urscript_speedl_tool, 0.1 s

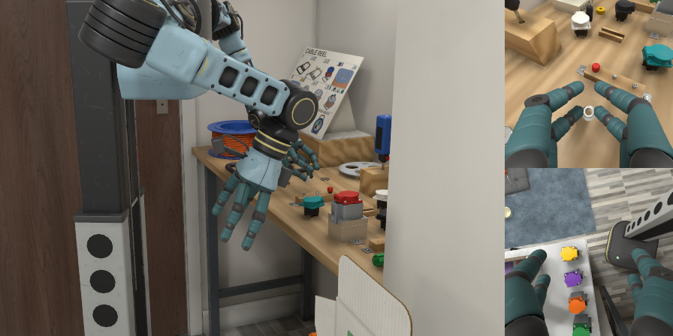R -36 378 982, -44 90 -7, -17 0 99, 105, tips 19 -60 132, 19 61 132, -19 61 132, -19 -61 132. L 160 509 1741, 59 62 -51, -65 -1 -76, 11, tips 19 14 131, 19 -14 131, -19 -14 131, -19 14 131. Base. Camera 575, 0 28 96, 100 1 0

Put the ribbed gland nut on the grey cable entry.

speedl(in_tool([-0.038, 0.074, -0.044, -0.32, 0.35, 0.57]), a=5) # right
rq_move(54) # right
set_thumb([0.000, 0.041, 0.000]) # right
set_index([0.000, -0.033, 0.000]) # right
set_middle([0.000, -0.043, -0.001]) # right
set_ring([0.000, 0.034, 0.000]) # right
speedl(in_tool([0.148, 0.099, -0.021, -0.21, 0.06, -0.49]), a=5) # left
rq_move(228) # left
set_thumb([0.000, 0.000, 0.000]) # left
set_index([0.000, 0.000, 0.000]) # left
set_middle([0.000, 0.000, 0.000]) # left
set_ring([0.000, 0.000, 0.000]) # left
set_base([0.000, 0.000, 0.00])
